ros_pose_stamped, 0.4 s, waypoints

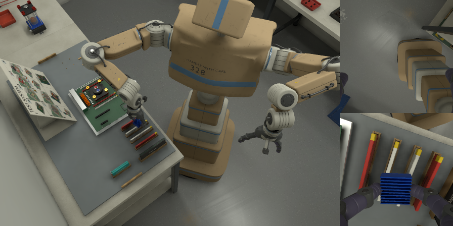R 306 -304 120, -1 1 -100, 35 94 1, 34, tips 0 -26 145, 0 24 146. L 368 252 361, 0 0 -100, 0 -100 0, 126, tips 0 75 146, 0 -74 147. Base. Camera 851 35 1388, -45 -14 -88, -29 96 0
right_pose: {position: {x: 0.3056, y: -0.3036, z: 0.1204}, orientation: {x: -0.176, y: -0.984, z: -0.004, w: 0.003}}
right_gripper: {position: 0.0336}
right_thumb: {thumb_x: 0.0000, thumb_y: -0.0263, thumb_z: 0.1452}
right_index: {index_x: 0.0000, index_y: 0.0239, index_z: 0.1459}
left_pose: {position: {x: 0.3677, y: 0.2518, z: 0.3613}, orientation: {x: -1.000, y: 0.001, z: 0.001, w: 0.002}}
left_gripper: {position: 0.1261}
left_thumb: {thumb_x: 0.0000, thumb_y: 0.0746, thumb_z: 0.1460}
left_index: {index_x: 0.0000, index_y: -0.0740, index_z: 0.1466}
base: {forward: 0.0000, left: 0.0000, turn_left: 0.000}

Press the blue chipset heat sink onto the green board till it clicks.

right_pose: {position: {x: 0.3073, y: -0.2984, z: 0.1215}, orientation: {x: -0.176, y: -0.984, z: 0.000, w: 0.004}}
right_gripper: {position: 0.0189}
right_thumb: {thumb_x: 0.0000, thumb_y: -0.0051, thumb_z: 0.1376}
right_index: {index_x: 0.0000, index_y: -0.0070, index_z: 0.1330}
left_pose: {position: {x: 0.3698, y: 0.2582, z: 0.3591}, orientation: {x: -1.000, y: 0.000, z: 0.001, w: -0.001}}
base: {forward: -0.0043, left: -0.0108, turn_left: -0.065}
